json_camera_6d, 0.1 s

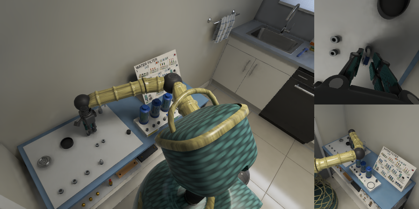R -406 146 1072, -11 67 73, -69 -58 43, 28. Camera 986, 11 -67 -73
{"arm": {"position": [-0.406, 0.146, 1.072], "rotation": [-0.719, 0.453, -0.527, -0.686, -0.584, 0.434], "gripper": 0.028}}

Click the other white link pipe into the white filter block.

{"arm": {"position": [-0.406, 0.145, 1.072], "rotation": [-0.720, 0.453, -0.526, -0.686, -0.585, 0.434], "gripper": 0.000}}
